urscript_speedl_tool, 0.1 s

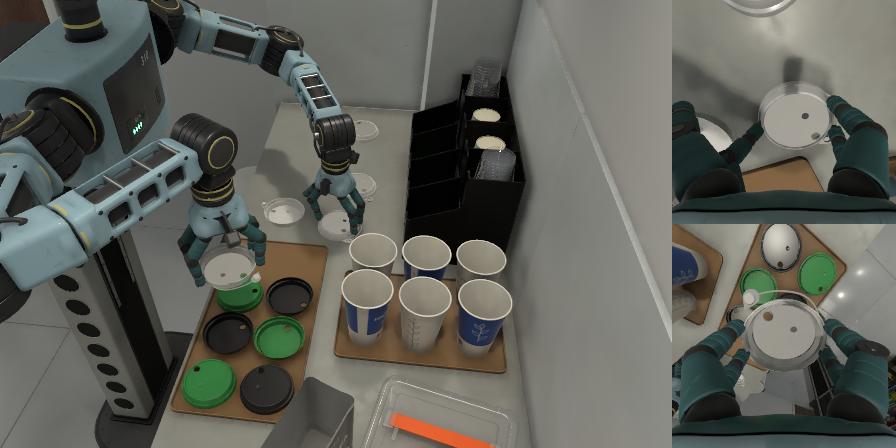R -174 636 619, 0 100 -1, -90 0 -44, 81, tips 19 -48 132, 19 49 132, -19 49 131, -19 -49 131. L -2 833 955, 0 100 0, 85 0 -53, 112, tips 19 52 131, 19 -92 115, -19 -31 132, -19 60 131. Base. Camera 855, 0 67 74, 100 0 0

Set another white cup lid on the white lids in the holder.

speedl(in_tool([0.000, 0.000, 0.000, 0.00, 0.00, 0.00]), a=5) # right
rq_move(104) # right
set_thumb([0.000, 0.000, 0.000]) # right
set_index([0.000, 0.000, 0.000]) # right
set_middle([0.000, 0.000, 0.000]) # right
set_ring([0.000, 0.000, 0.000]) # right
speedl(in_tool([-0.004, -0.009, -0.025, 0.00, 0.00, 0.00]), a=5) # left
rq_move(0) # left
set_thumb([0.000, 0.000, 0.000]) # left
set_index([0.000, 0.000, 0.000]) # left
set_middle([0.000, 0.000, 0.000]) # left
set_ring([0.000, 0.000, 0.000]) # left
set_base([0.000, 0.000, 0.00])
